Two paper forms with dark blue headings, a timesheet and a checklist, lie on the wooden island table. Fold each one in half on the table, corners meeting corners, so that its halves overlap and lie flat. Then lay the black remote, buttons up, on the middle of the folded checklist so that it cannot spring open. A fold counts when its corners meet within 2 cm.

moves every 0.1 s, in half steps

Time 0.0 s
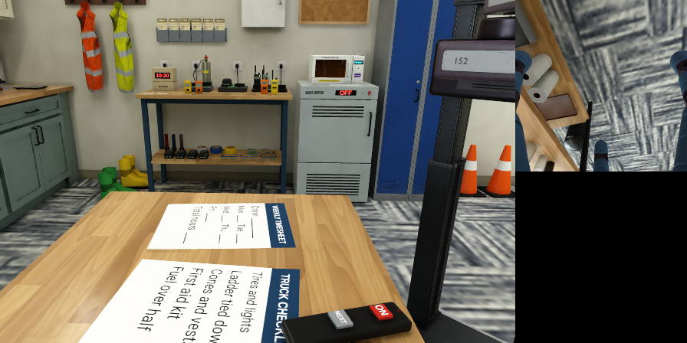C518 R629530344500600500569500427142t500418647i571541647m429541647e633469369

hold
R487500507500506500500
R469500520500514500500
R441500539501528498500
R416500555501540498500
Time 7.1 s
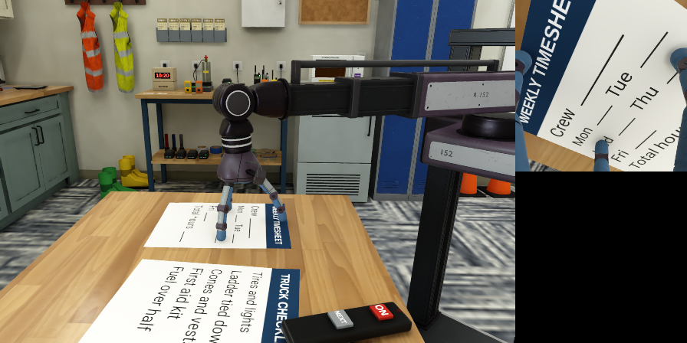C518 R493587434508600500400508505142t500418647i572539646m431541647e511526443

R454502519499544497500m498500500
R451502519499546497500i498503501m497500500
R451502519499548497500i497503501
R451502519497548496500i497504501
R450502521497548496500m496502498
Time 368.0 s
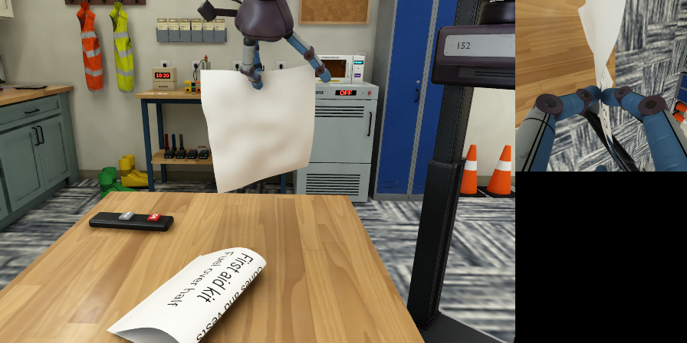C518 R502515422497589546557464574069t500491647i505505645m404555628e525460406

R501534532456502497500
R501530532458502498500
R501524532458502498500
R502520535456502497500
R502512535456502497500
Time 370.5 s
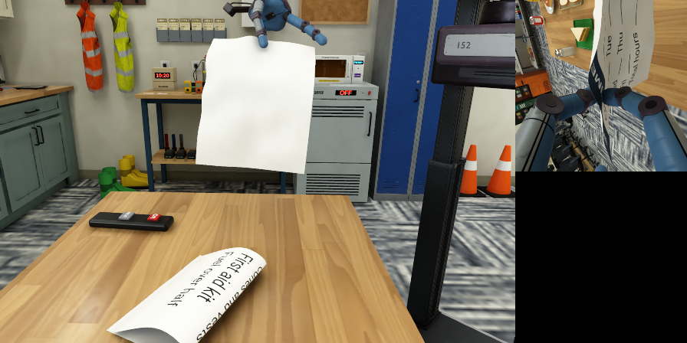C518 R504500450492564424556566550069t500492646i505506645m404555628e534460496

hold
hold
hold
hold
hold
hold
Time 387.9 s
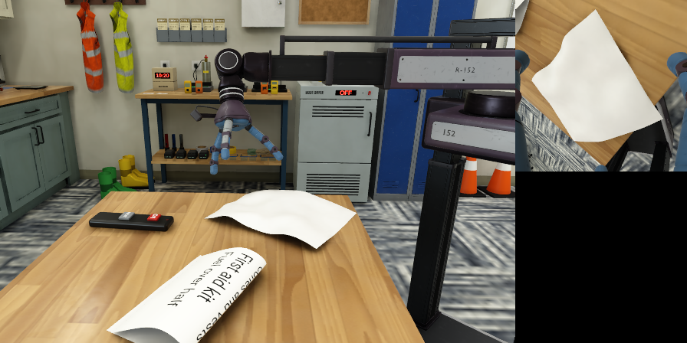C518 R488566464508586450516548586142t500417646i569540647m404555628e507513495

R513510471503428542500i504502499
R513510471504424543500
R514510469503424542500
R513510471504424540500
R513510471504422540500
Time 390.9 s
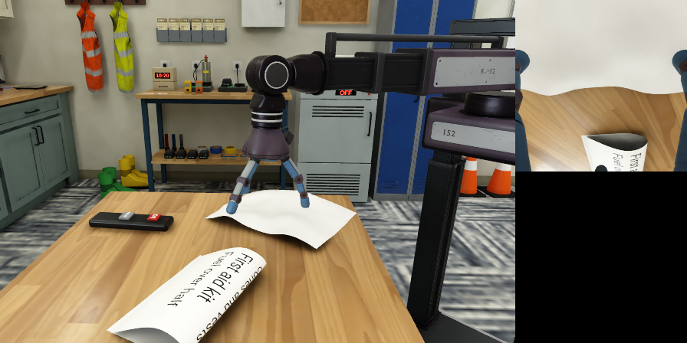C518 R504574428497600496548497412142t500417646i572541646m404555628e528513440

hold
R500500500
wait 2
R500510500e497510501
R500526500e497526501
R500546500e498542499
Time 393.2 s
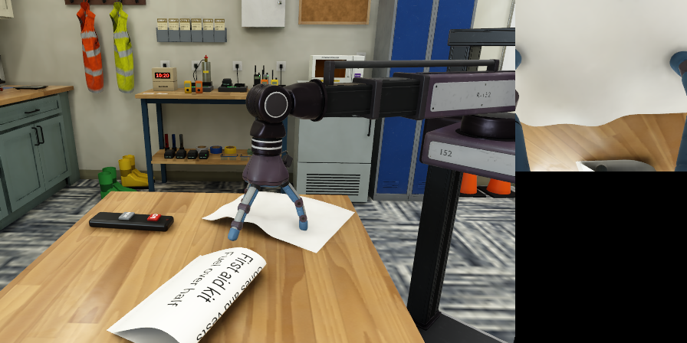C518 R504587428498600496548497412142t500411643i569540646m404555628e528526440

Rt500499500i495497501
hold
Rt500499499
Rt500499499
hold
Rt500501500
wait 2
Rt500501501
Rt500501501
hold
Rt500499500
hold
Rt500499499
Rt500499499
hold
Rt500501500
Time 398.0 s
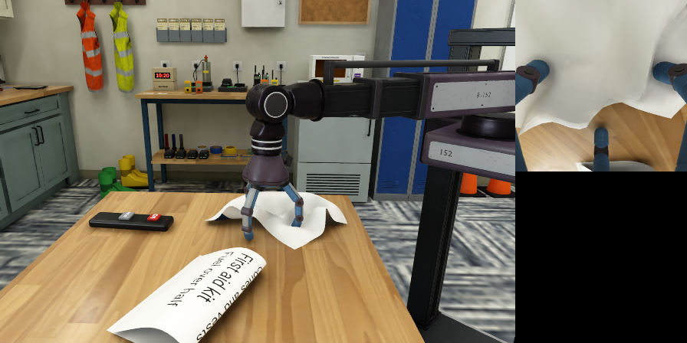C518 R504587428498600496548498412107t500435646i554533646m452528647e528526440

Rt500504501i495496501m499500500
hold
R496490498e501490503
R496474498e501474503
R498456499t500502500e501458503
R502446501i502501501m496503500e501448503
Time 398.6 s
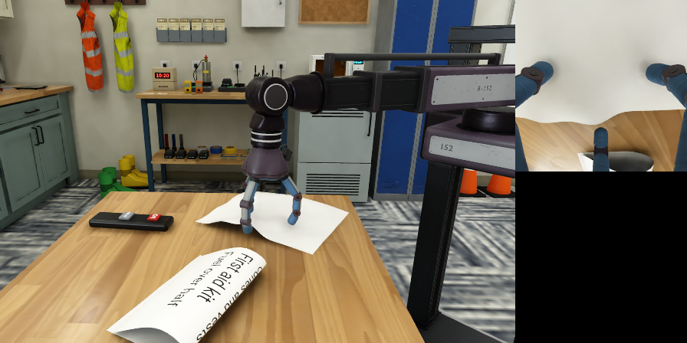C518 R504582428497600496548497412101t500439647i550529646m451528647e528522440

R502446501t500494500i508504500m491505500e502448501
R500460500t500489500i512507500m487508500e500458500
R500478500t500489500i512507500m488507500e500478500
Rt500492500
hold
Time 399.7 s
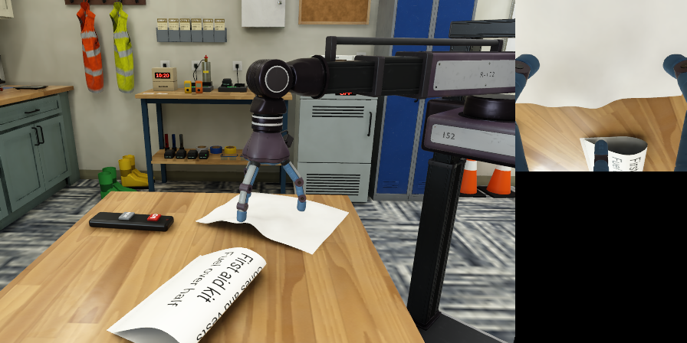C518 R504576428497600495548497412139t500425647i565538647m428542645e529514440

Rm487507493
Rm487507492
Rm487507492
Rm489506493
Rm492505494
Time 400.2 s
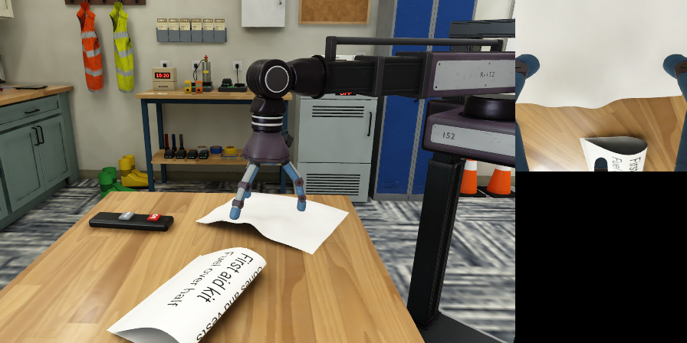C518 R504576428497600495548497412142t500425647i565538647m410552634e529514440

Rm493504494
Rm495503495
hold
Rm498501498
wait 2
R501500498500492500500
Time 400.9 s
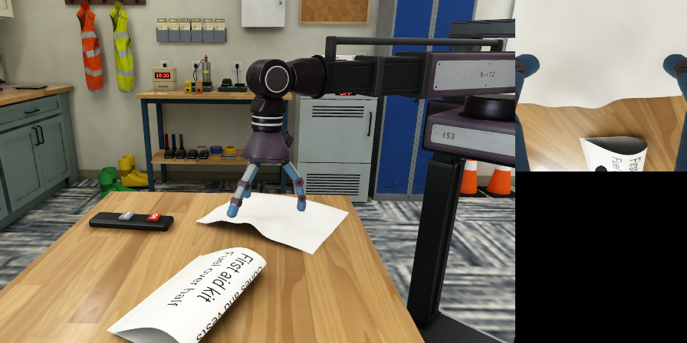C518 R504576428497600495548497412142t500425647i565538647m403556628e529514440

R503500499500484500500
R504500500500472500500
R505500503500464500500
R505500503500460500500
R506500501500458500500
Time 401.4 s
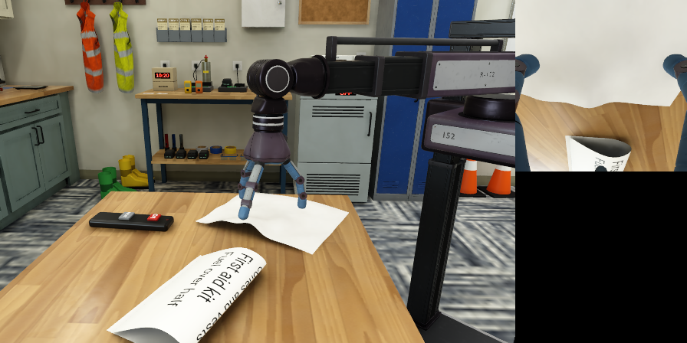C518 R505576428498600495565497424142t500425647i565538647m403556628e529514441

R506500501500458500500
R506500501500456500500
R506500501500456500500
R506500501500458500500
R505500503500466500500
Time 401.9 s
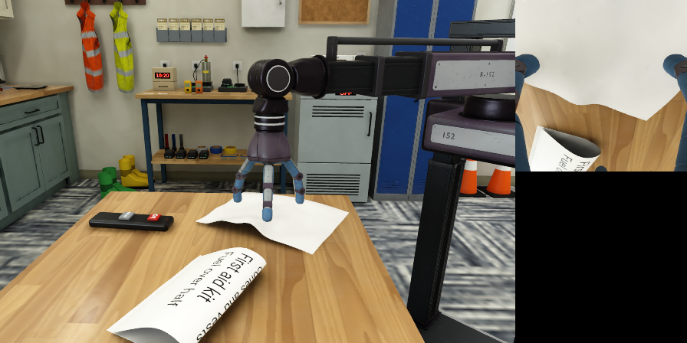C518 R506576428500600495586497449142t500425647i565538647m403556628e529514441

R504500502500474500500
R502500501500484500500
hold
hold
hold
hold
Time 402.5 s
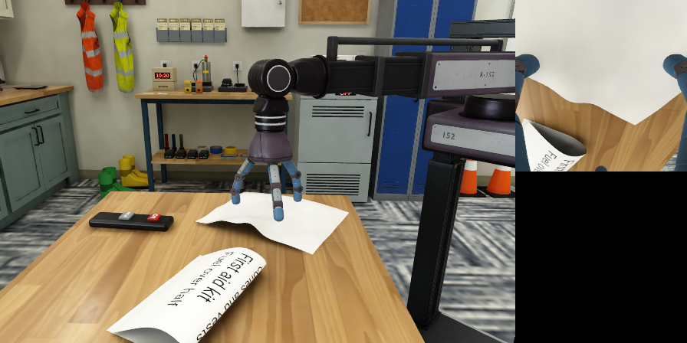C518 R507576428501600495592497461142t500425647i565538647m403556628e529514441

R500510500e500510500
R500526500e500526500
R500544500e500542500
R500554500e500552500
R500552500e500552500
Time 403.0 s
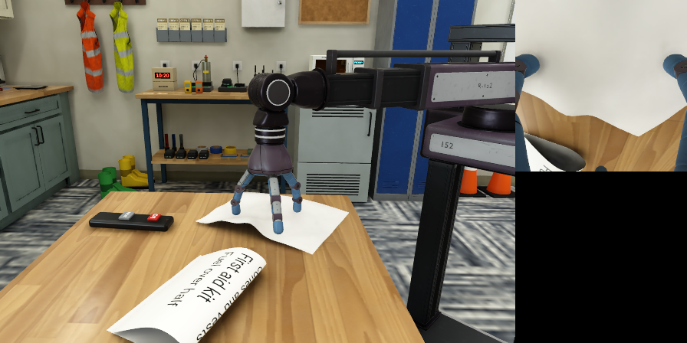C518 R507583428501600495592497460142t500425647i565538647m403556628e529521441

R500538500e500538500
hold
hold
hold
hold
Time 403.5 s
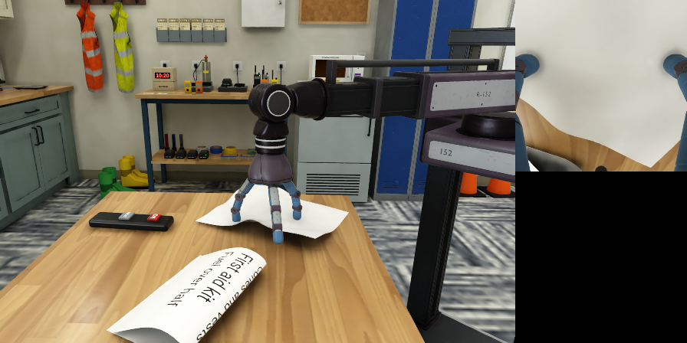C518 R507587428500600495592498460142t500425647i565538647m403556628e530525441

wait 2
Ri497498500
Rt500498499
Ri496498500
Ri496497500
Ri495497500
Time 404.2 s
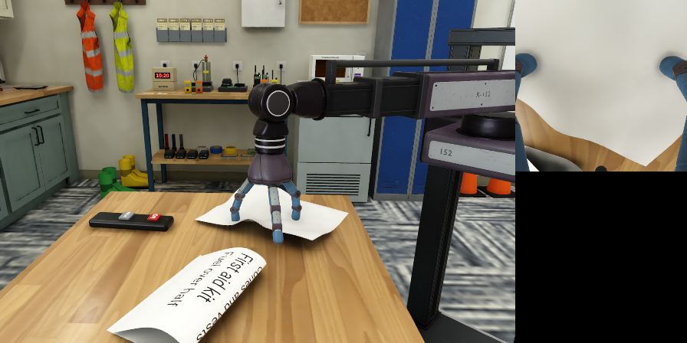C518 R507587428501600495592497460142t500423646i561535647m403556628e529525441

hold
Rt500501500
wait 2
Rt500501500
Rt500502500
R500502500
Rt500502500
Rt500502500
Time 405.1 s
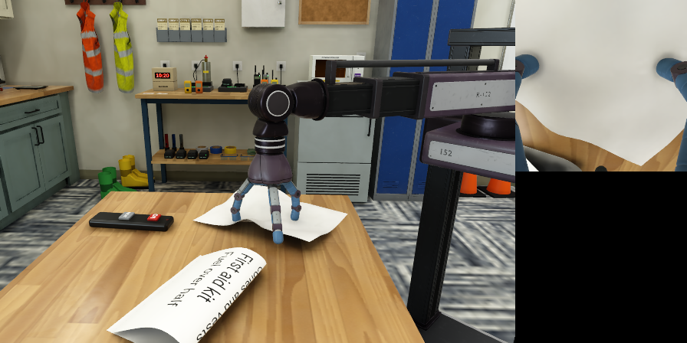C518 R507587428501600495592497460142t500425646i559534646m403556628e529526441

Rt500503500
Rt500504501
Rt500504501
Rt500505501
Rt500504501
Rt500504501i498498501
Rt500504501
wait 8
Rt500506501i492494501
Rt500507501
hold
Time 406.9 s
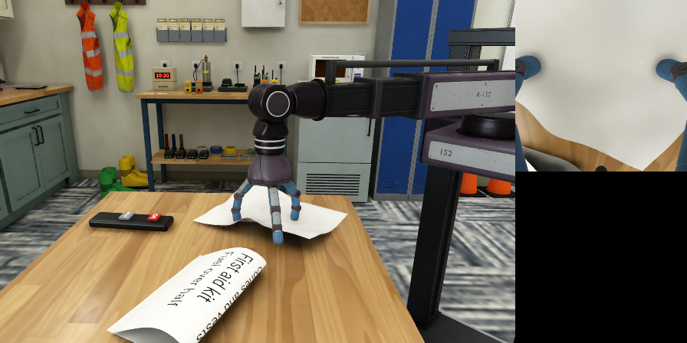C518 R507587429501600496592498460142t500428646i558534646m403556628e529526441

Rt500507501
Rt500507501i492495501
Rt500507501
Rt500507501
Rt500507501
Rt500508501
hold
hold
Rt500508501
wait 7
Rt500508501
hold
hold
hold
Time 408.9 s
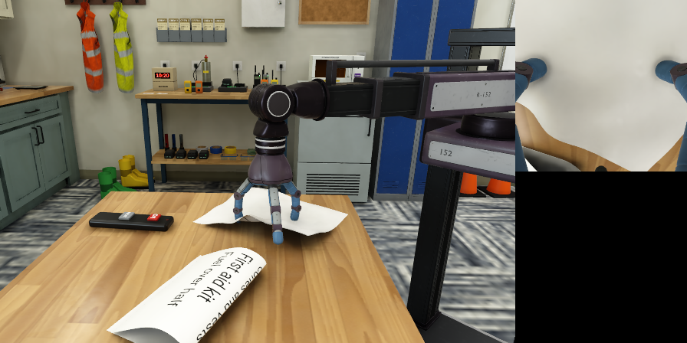C518 R507587429500600496592498460142t500433646i557535646m403556628e530526441

hold
R501498498
hold
Rt500507500
Rt500506500
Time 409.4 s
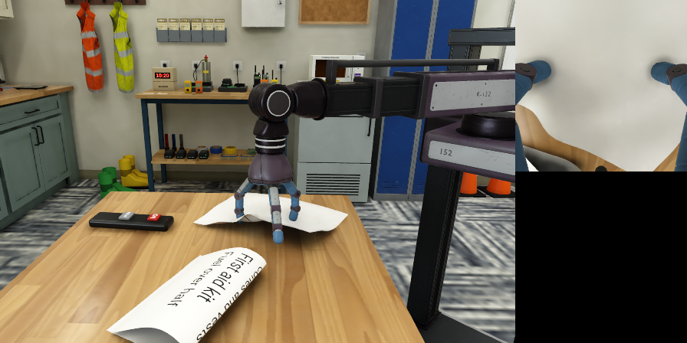C518 R507587429500600495592498460141t500438647i553532646m403556628e530525441

Rt500505500
Rt500505499
hold
Rt500505499
Rt500505499
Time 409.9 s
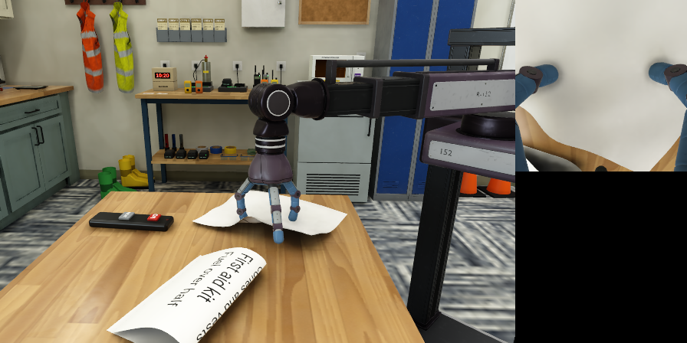C518 R507587428501600495592497460136t500445645i552531647m403556628e530525441

R498498499i498498500
R498486499e500486500
R500468500e500468500
R500450500t500499500e500454500
R500440500e500446500
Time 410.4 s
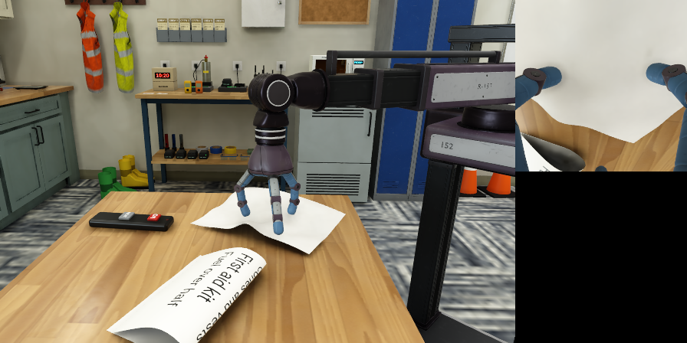C518 R507581428501600495592497460132t500447645i550529647m403556628e530521441

R500442500e500444500
R500454500t500499501e500454500
R500472500e500472500
hold
R500500500
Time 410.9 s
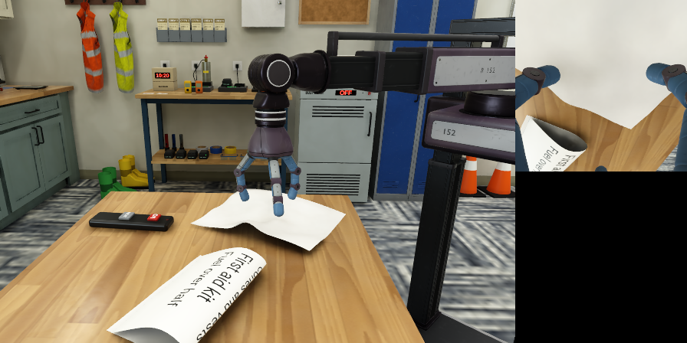C518 R507574428501600495592497460133t500446646i550529647m403556628e529512441

hold
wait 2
R479500500501510498500t500488501i498498500m525486518
R455500499501522498500t500494501i496497500m533481519
R422500497501540498500t500499500i496497500m532482515
R400502497503552499500t500503500i495498500m520489505
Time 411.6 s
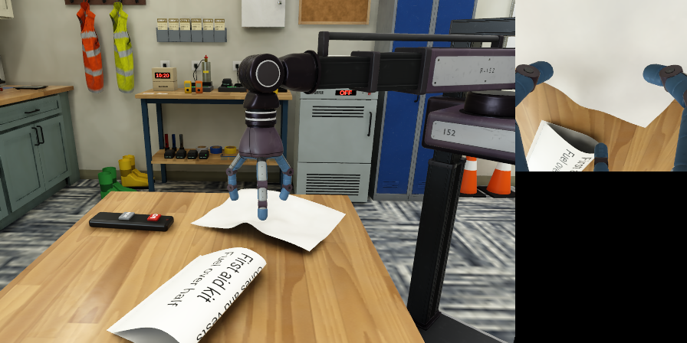C518 R500574428501600495587497450113t500440647i547527646m432539645e523512441

R386500497504558497500t500501500i496498500m513493501
R383500499504560497500t500501500m511493500
R383500499503560499500t500502500m511493500
R383500499503560499500t500506500m511493500
R382500496503560499500t500501500i499499500m501499500
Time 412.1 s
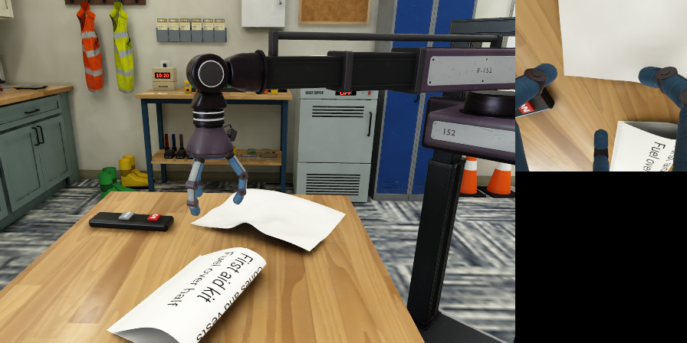C518 R475574429501600497556497417093t500444647i544525647m450528646e498512438

R381502498503562499500t500505500i490494499m509495500
R381502498503562499500t500499500i500500501m503499500
R384500497502562501500t500503500i502501500m504498500
R384500497502560501500t500501500i502501500m503499500
R386500498502558501500t500511499i488493498m514492499
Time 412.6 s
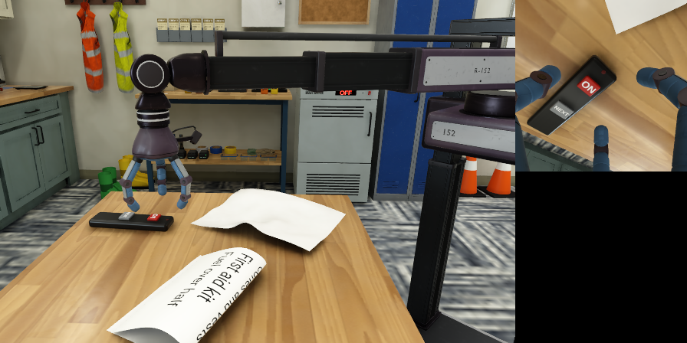C518 R448574428500600499511499401086t500447647i542524647m456526646e472512436

R401500500503550499500t500502500i502501500m500499500
R426500499502538501500m497501500
R458498498502522501500t500497500
hold
Ri501501500
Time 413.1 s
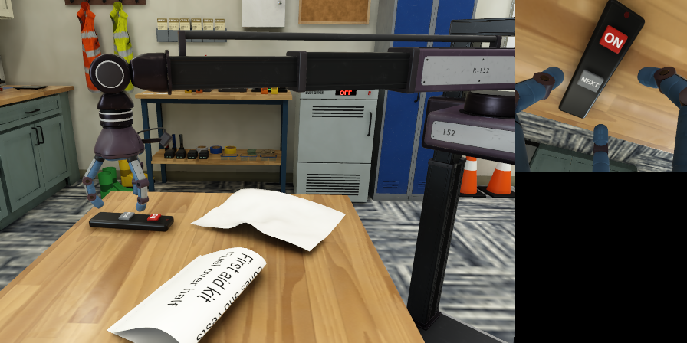C518 R433574429500600500485500401084t500450647i543525647m457525646e457512435

R500500500
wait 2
R509500500500498500500
R516500499500494500500
R515500497
R508500497
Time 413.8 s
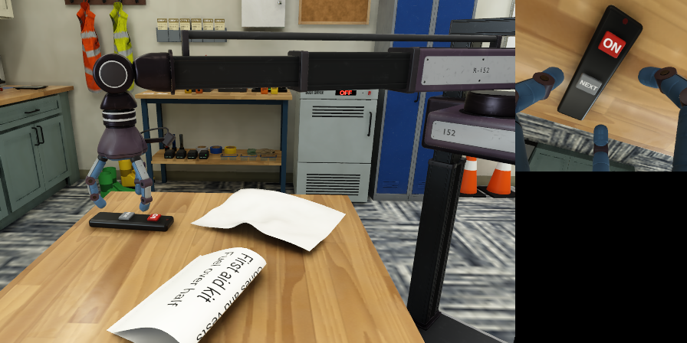C518 R435574429500600500487500401085t500450646i544525647m456525646e459512435

hold
hold
R500502500
R500510500e501512503
R500528500e501528503
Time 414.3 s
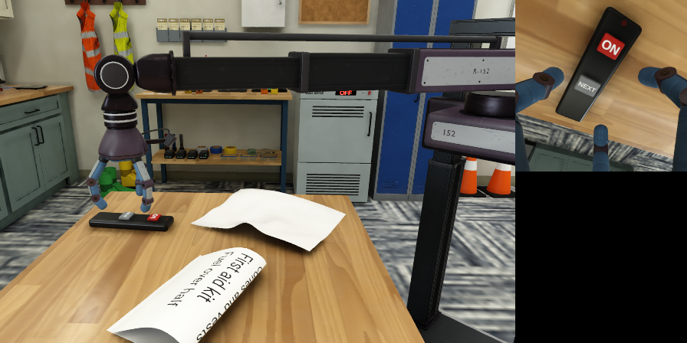C518 R435575428500600500487500401085t500450646i544525647m456525646e459513435

R500544500e501542503
R500556500e501552503
R500558500e501554503
R500548500e501548503
R500532500e501532503
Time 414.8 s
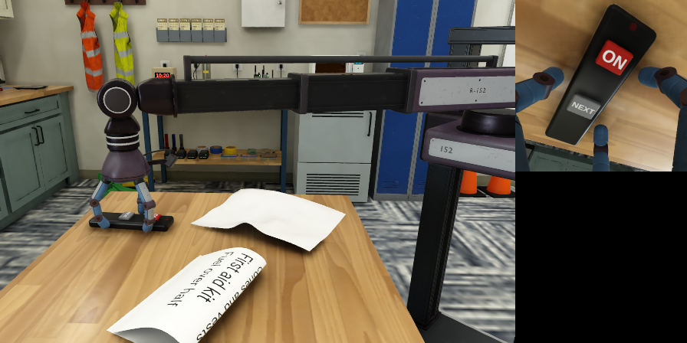C518 R435586428500600500487500401085t500450646i544525647m456525646e459524435

hold
R500502500
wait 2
Rt500501500i499499500m501500500
Rt500505500i496497500m505498500
hold
Rt500505500i496498500m504497500
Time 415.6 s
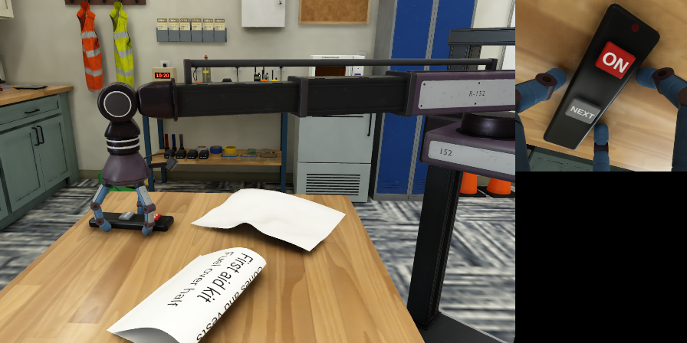C518 R435587428500600500487500401078t500453646i541523647m460524646e459525435

Rt500505500i496498500m504497500
Rt500505500i496498500m504497500
Rt500505500i496498500m504498500
Rt500505500i495497500m504498500
Rt500499500m504498500
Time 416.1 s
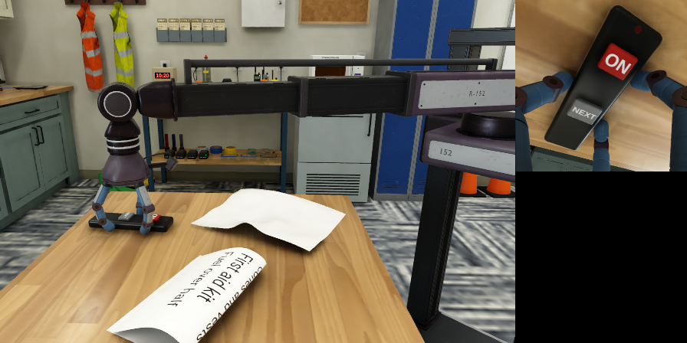C518 R435587428500600500487500401066t500459647i535521647m465521646e459525435

Rt500499500i500499500m504497500
Ri501500500m504497500
Rm504497500
Rm504497500
Rt500501500i498499500m501499500
Rt500509498i489494497m509494497
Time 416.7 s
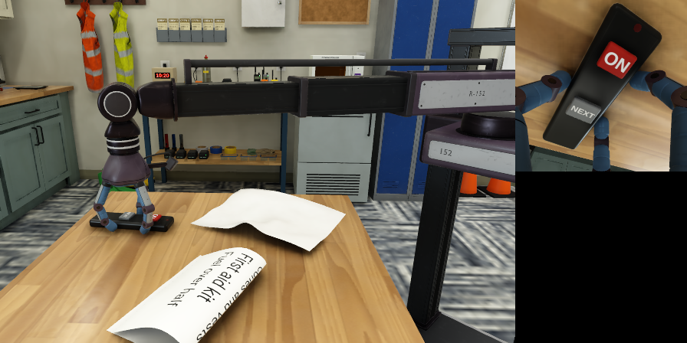C518 R435587428500600500487500401064t500457647i535520647m469519647e459525435

Rt500516496i481489494m517489494
Rt500520495i478487492m521487491
Rt500520495i486489495m517487493
Rt500523494i490488496m512486494
Rt500522494i494487497m508485496
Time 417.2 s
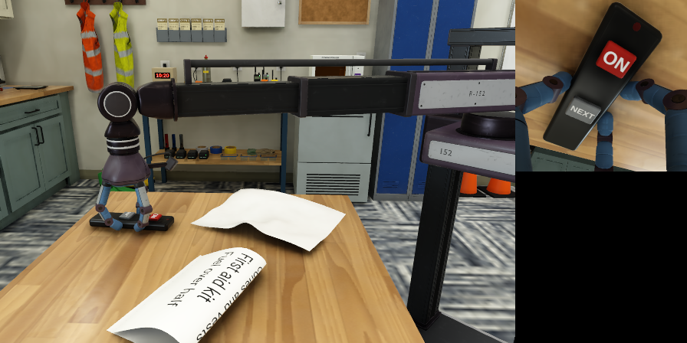C518 R435587428500600500487500401048t500459646i522517644m480517644e459525435

Rt500521494i494486496m507484495
hold
Ri495485496m506482495
hold
hold
R500496500i496485496m505483495
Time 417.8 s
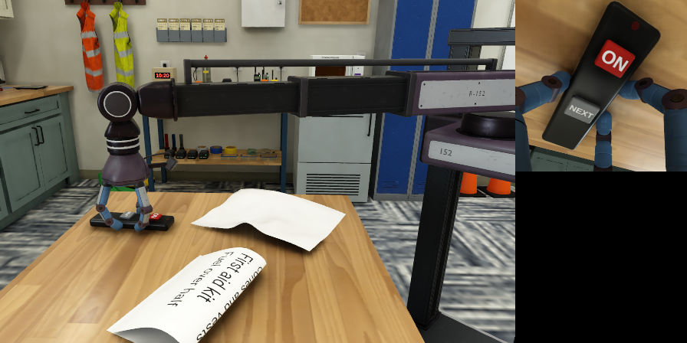C518 R435587428500600500487500401048t500458646i522516644m480516645e459525435

R500486500e501486503
R500470500i498486497m503482495e501470503
R500452500e501456503
R500444500e501448503
R500448500i487490494m513489493e501448503
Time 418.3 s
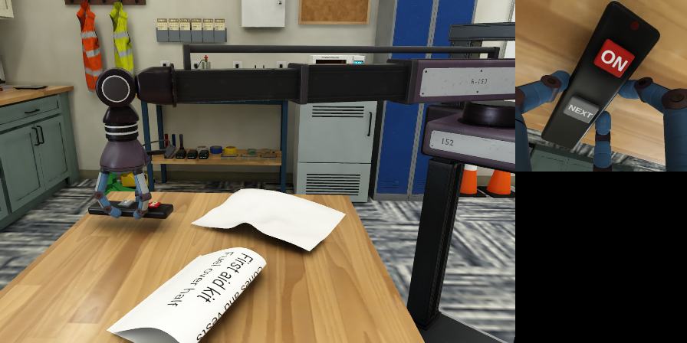C518 R435579428500600500487500401048t500457646i522515644m479515645e459519435

R500462500e502464501
hold
Ri491489495
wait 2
Ri492488495m510486494
hold
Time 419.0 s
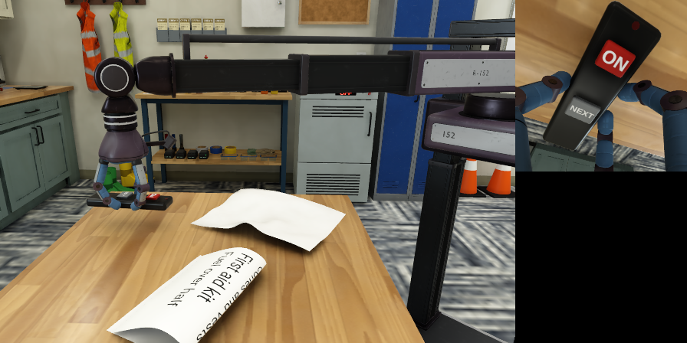C518 R435575428500600500487500401045t500458646i519516644m482517644e459514435

R510500503500494500500
R530500511500482500500i492487495m509485494
R559500525500464500500
R589498538500444500500
R609500546500432500500
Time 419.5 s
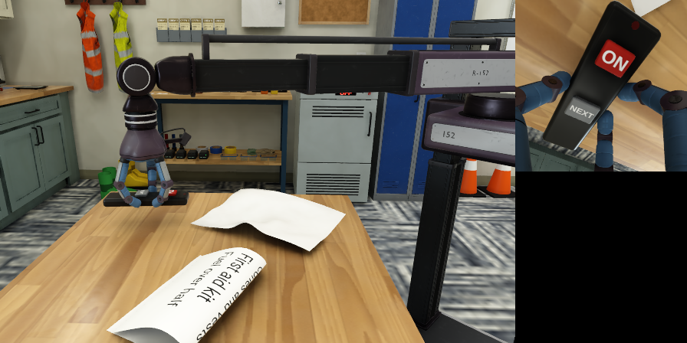C518 R446575433500600500512500401045t500458646i519516644m482516644e468514439

R621500550500426500500
R622500551500424500500i493486495m508484494
R622500551500422500500
R621498550500422500500
R621498550501424498500
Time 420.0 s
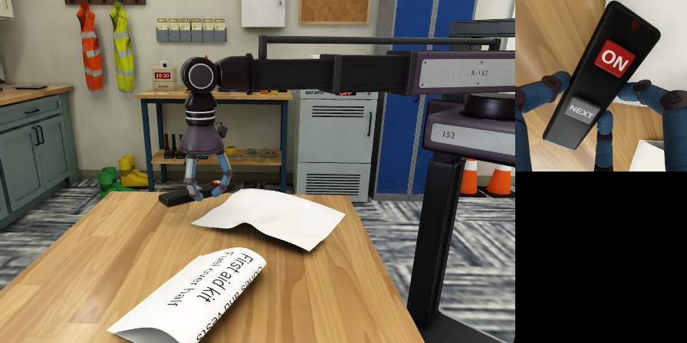C518 R474575443500600500565500424045t500458646i520516644m481516644e495514449

R612500545501430498500
R593500538501442498500
R565500527500458500500
R534500513
Ri494486495m507484494
